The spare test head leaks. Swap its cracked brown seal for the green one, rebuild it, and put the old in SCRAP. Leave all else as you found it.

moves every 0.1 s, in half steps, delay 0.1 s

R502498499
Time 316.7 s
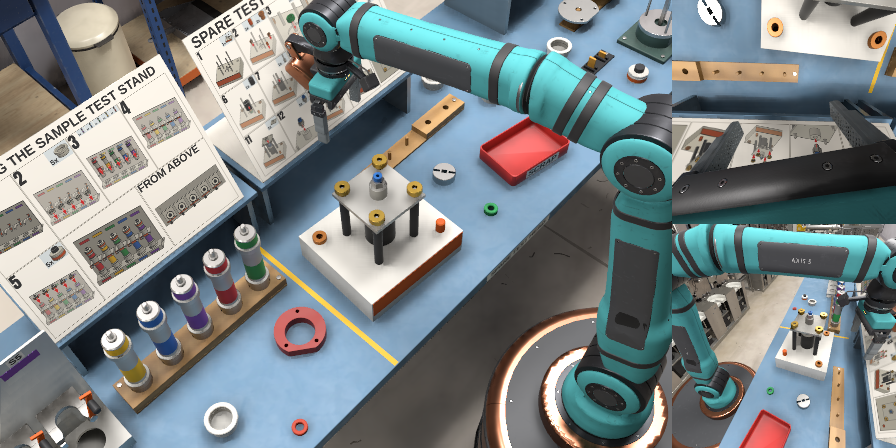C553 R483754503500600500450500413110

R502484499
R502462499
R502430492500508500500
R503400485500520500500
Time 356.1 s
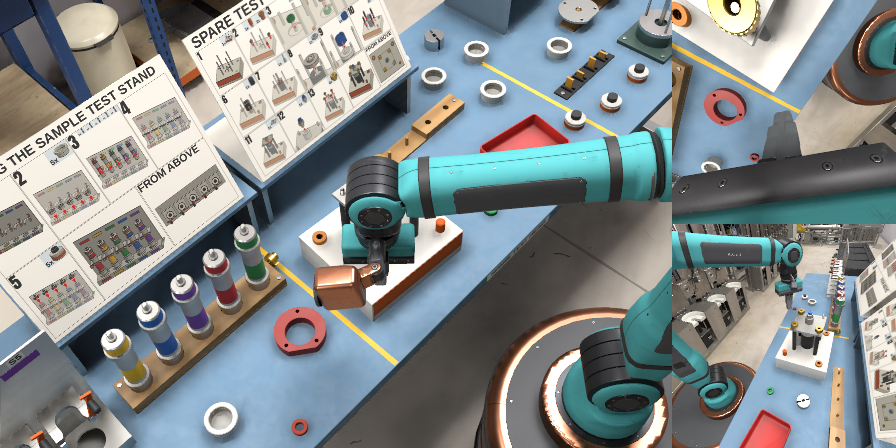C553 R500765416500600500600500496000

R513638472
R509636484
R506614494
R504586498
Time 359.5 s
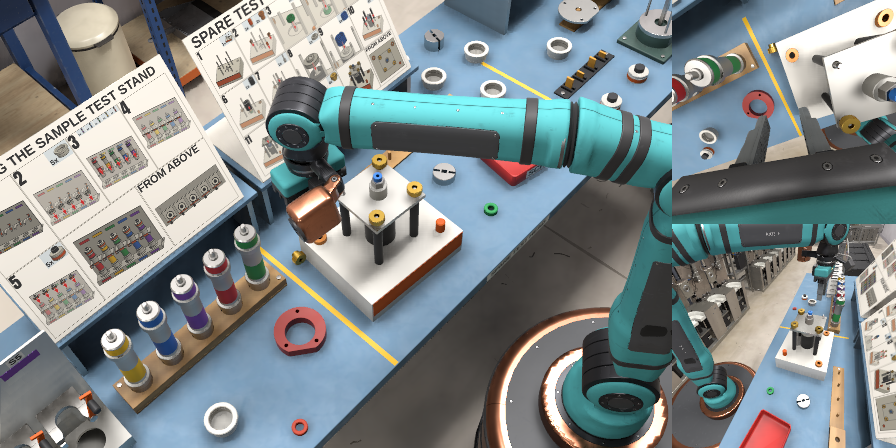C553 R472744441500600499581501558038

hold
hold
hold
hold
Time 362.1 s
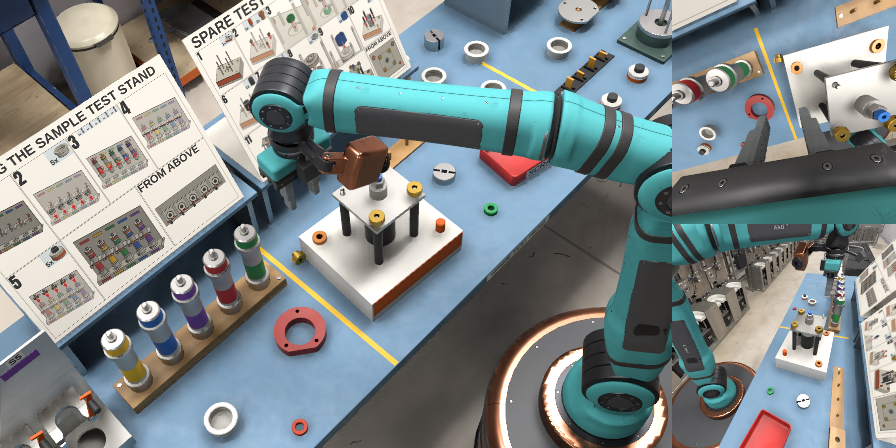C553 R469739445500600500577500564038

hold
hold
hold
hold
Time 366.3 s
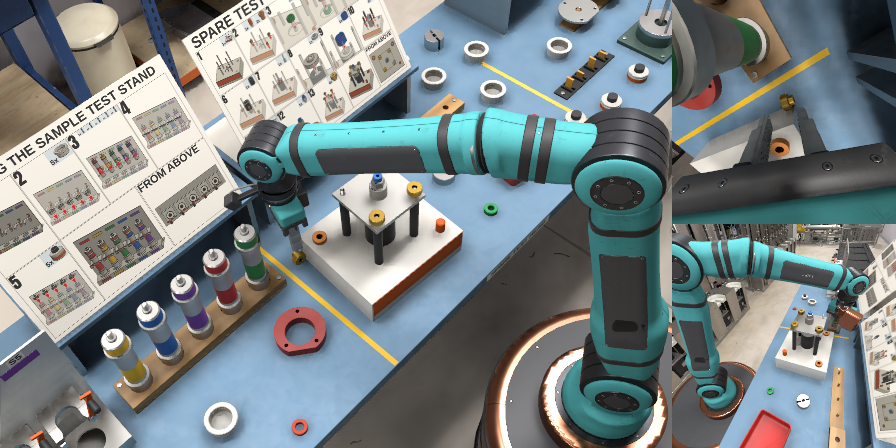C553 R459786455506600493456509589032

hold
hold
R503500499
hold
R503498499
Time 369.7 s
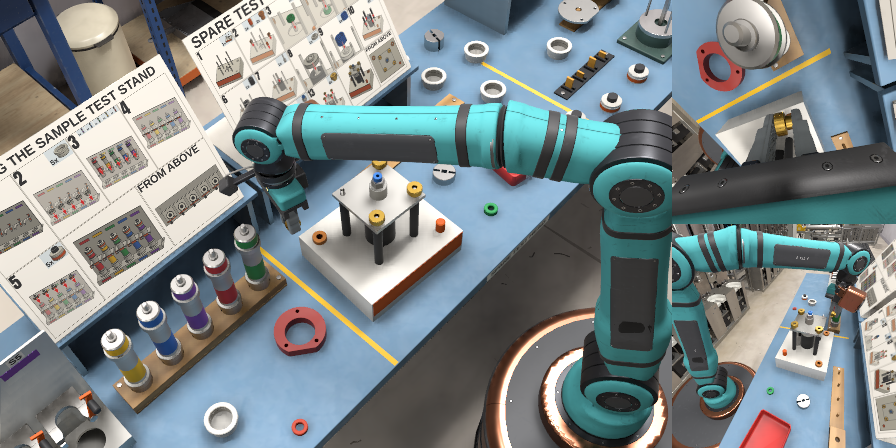C553 R461766449506600495448508585020

R547506368502454504500
R549516366500452506500
R550518365501452507500
R548520366501450507500
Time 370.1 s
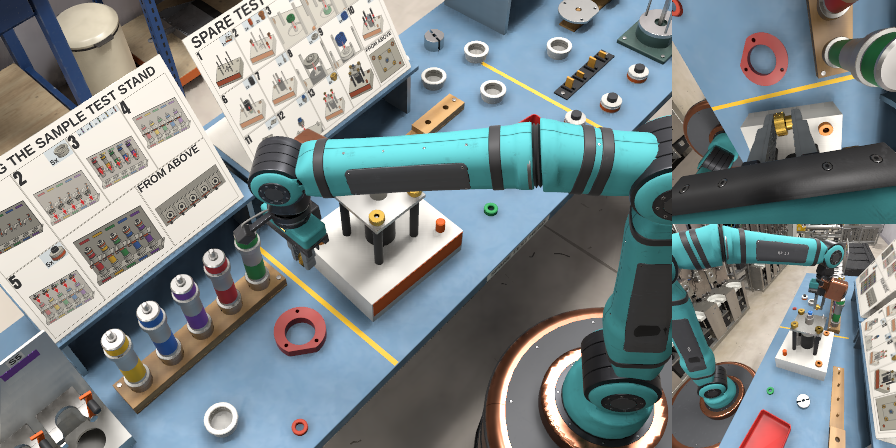C553 R468766428505600498428505569020

R547526365501452504500
R546534369501452504500
R542556378500456504500
R538578395498462505500
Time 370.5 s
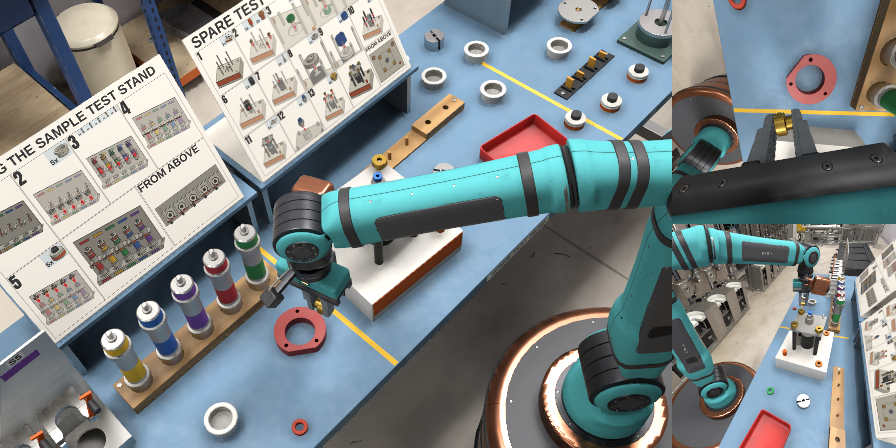C553 R475771407502600500412502548020

R528604421497472503500
R520618448497482503500
R512608473
R507586489
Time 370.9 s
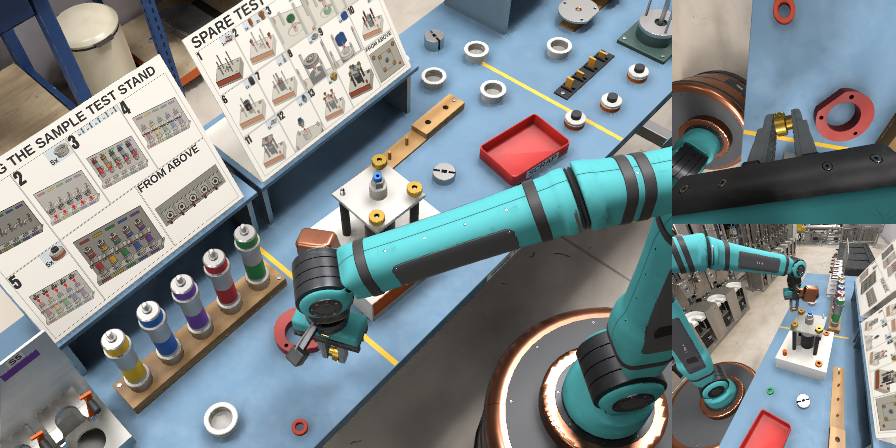C553 R479788394500600500406500533020

R505550496
R504524499
hold
hold
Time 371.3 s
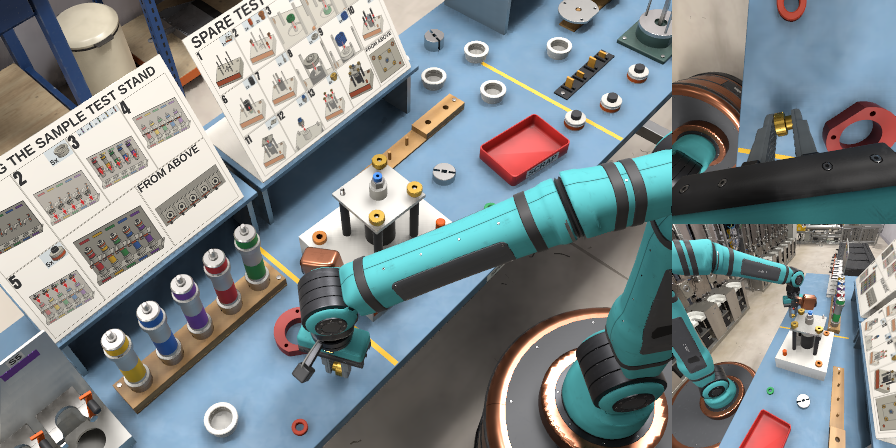C553 R480797393500600500405500533020

hold
R503506501
R503514501
R501520502
R500520500500498500518
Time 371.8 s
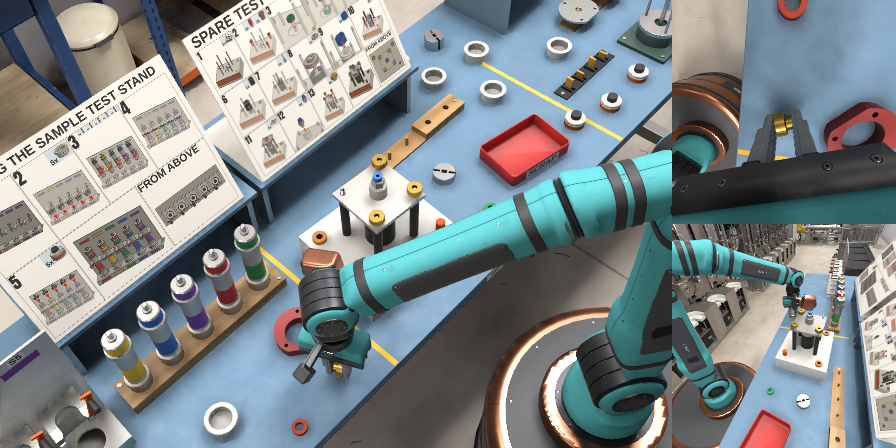C553 R480798393500600500405500533020

hold
R502506499
hold
hold
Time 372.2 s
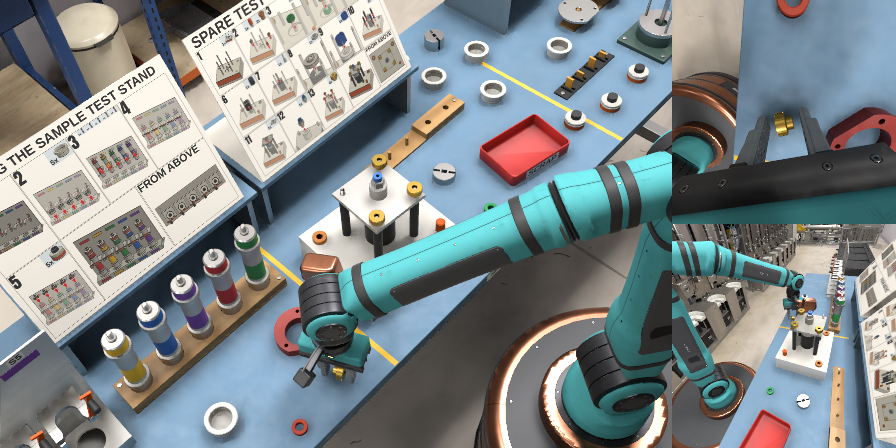C553 R480801393500600500405500532038

hold
R503480501500500500504
R504464501502498499500
R507452502508480499500
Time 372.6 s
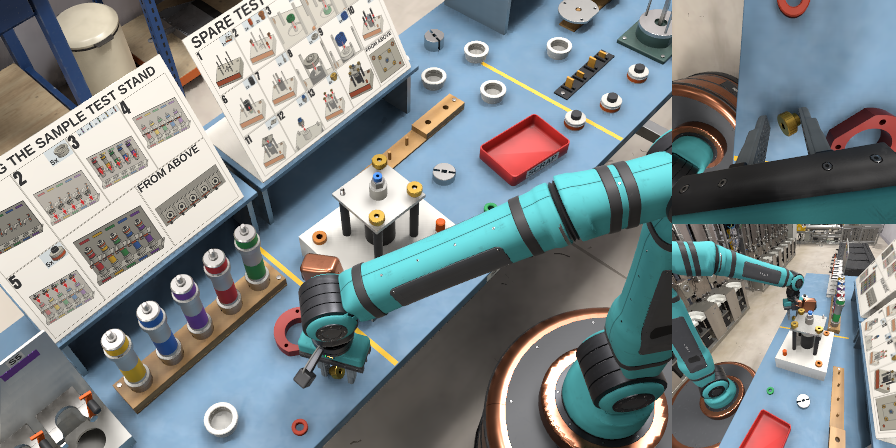C553 R480801393500600500405500532038

R509452503518456498500
R512464505528428497500
R514476505536408499496
R513486506543394504500
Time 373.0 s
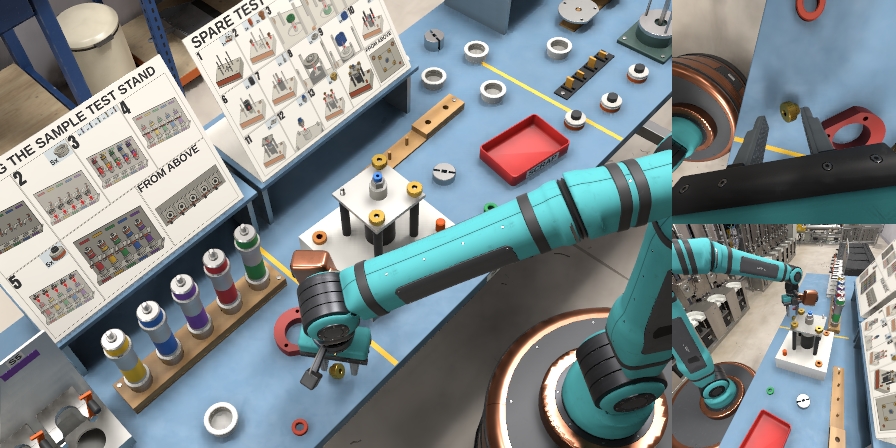C553 R481794394500600508401499513042

R512488504544390510500
R508488502541388518500
R506486498537388524500
R504488496533388530500
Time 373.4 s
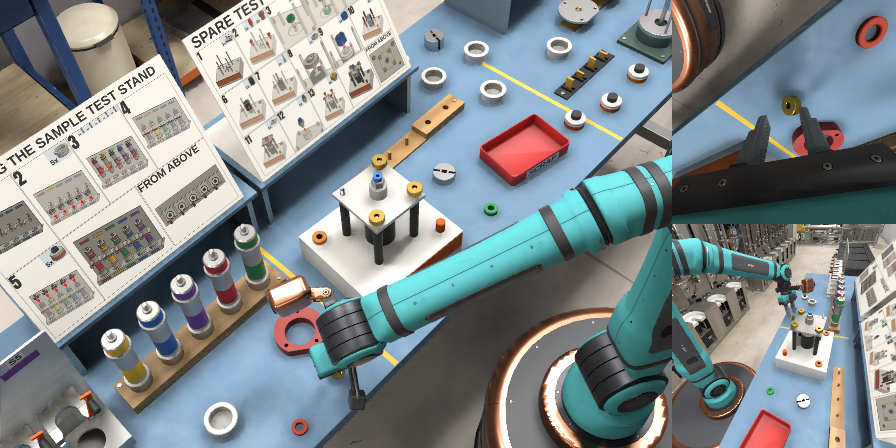C553 R482792394486595527411500455038

R505490493528392534500
R506502492520412530500
R504514493511436524500
R503516494504464514500
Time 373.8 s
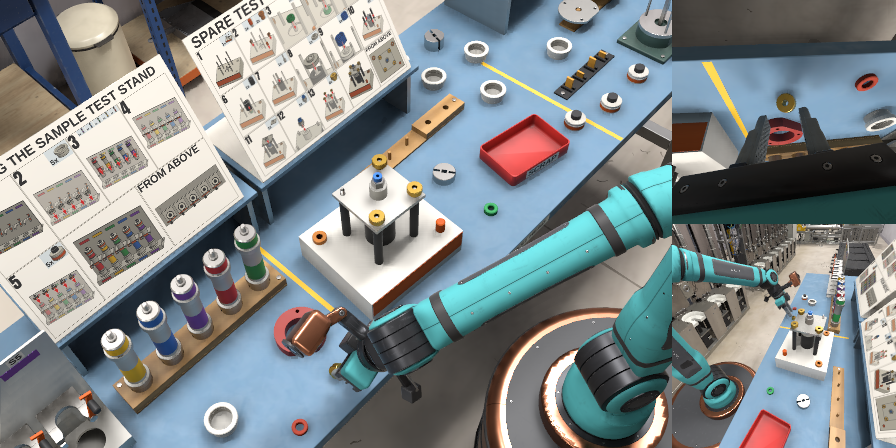C553 R483791393455585525452501412038

R501510499501482507500
hold
hold
hold
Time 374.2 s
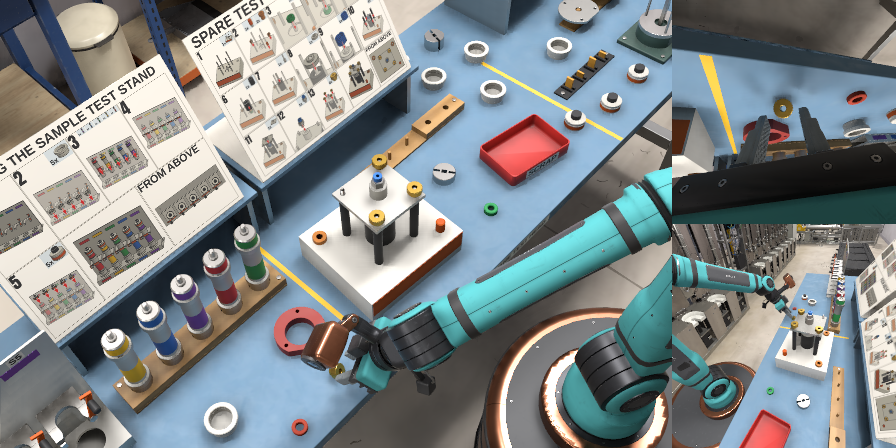C553 R483793393446582519467501406038

R496508501
R488520504
R482528506
R480530507
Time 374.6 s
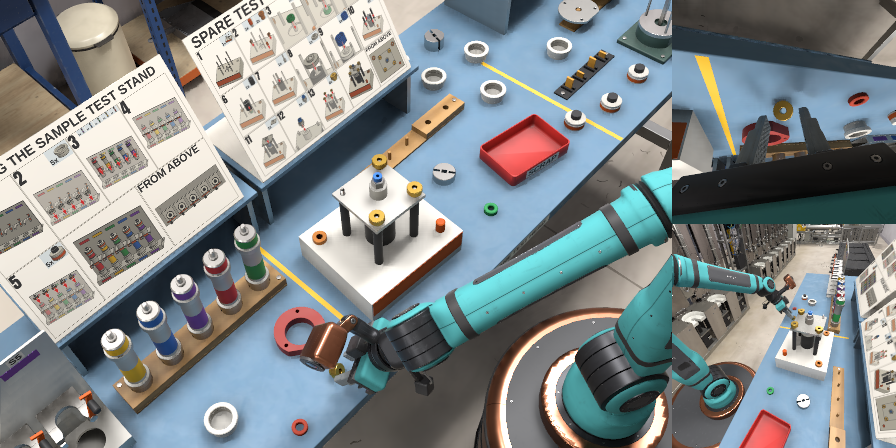C553 R482795393446582519467500405038

R483526507
R488522507
R492514503
hold
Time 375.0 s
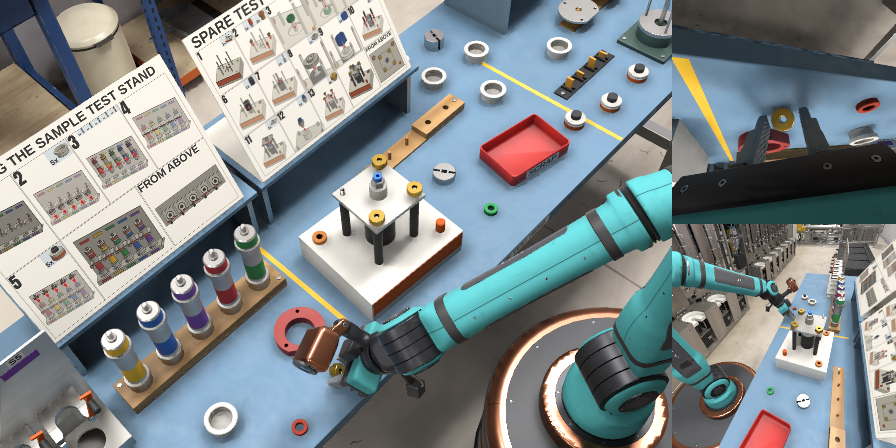C553 R479800394446582519467500406038

hold
R501498502498500501462
hold
hold
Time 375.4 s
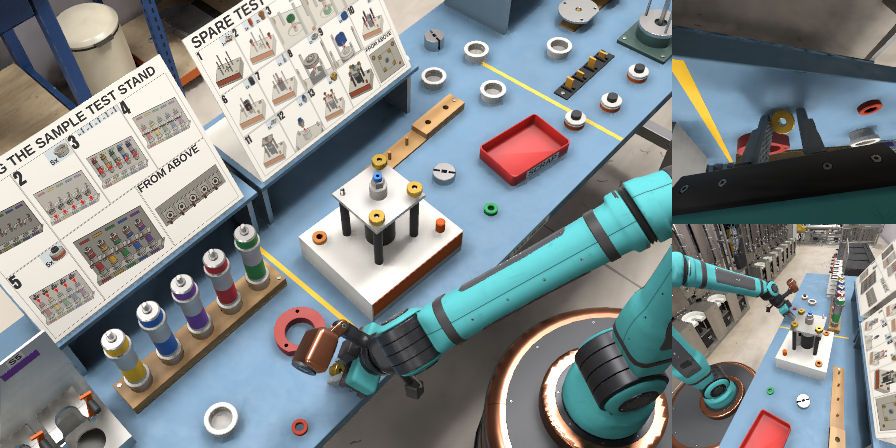C553 R478800394446582519467500406024

hold
R502496499
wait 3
R506480501499494496500
R508466501497486490500
R515456504495472479500
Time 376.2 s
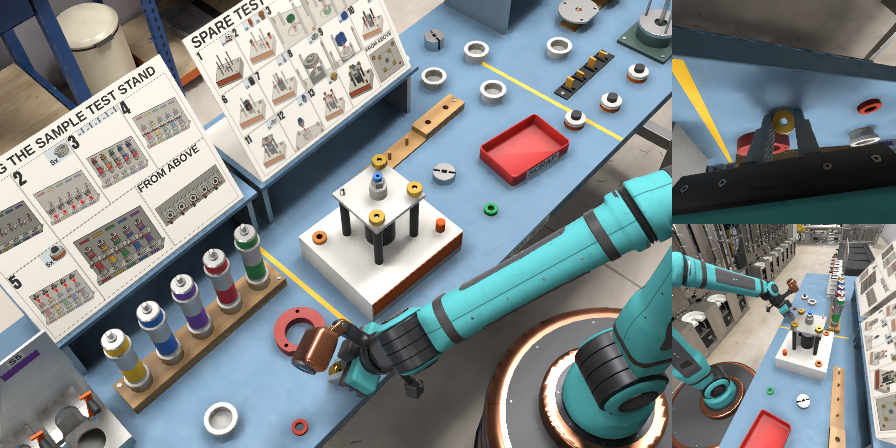C553 R478800394446582518468500405024

R522456507494458470500
R527458508494446463500
R533460510497436457500
R539466512501426453500
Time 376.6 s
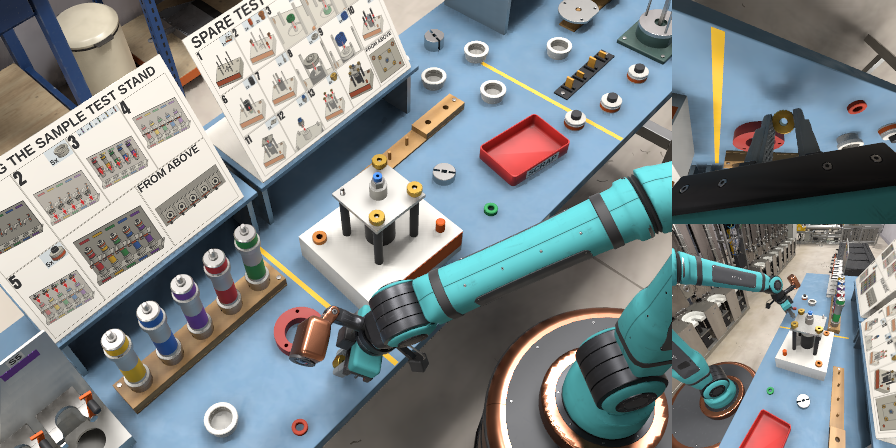C553 R481793395456589507487501401024

R543474518506420452500
R547486523511414450500
R551494529516412450500
R552498532522408454500
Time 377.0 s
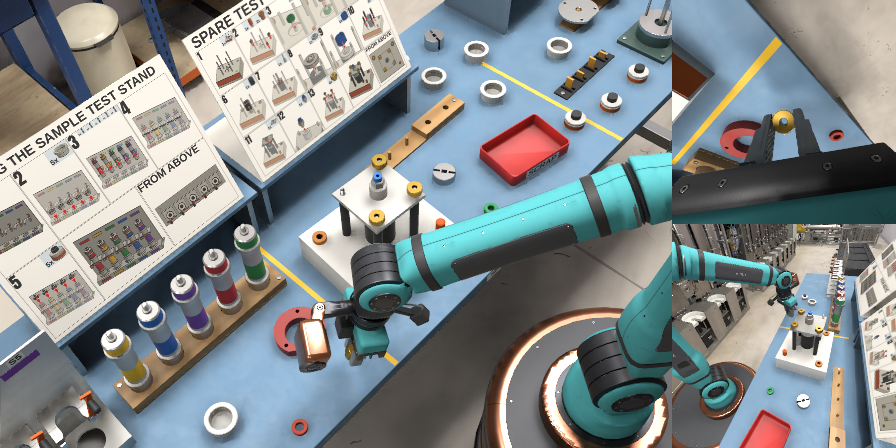C553 R487789398480598496529502404024

R550500538528408458500
R549500542534408463500
R548500545539408465500
R545504547545408472500
